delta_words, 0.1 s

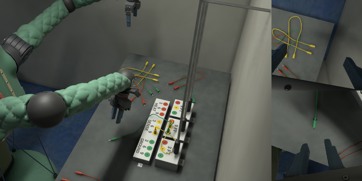R -78 1122 1021, -21 93 -31, 63 -11 -77, 30. L -8 947 1630, 0 100 0, 30 0 95, 110. Base. Camera 1249, 1 68 74, 100 -1 0

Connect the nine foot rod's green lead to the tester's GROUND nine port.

R right 5 down 35 near 1 tipnear 1 ccw 3 tipleft 7 L away 1 tipaway 0 B500500500
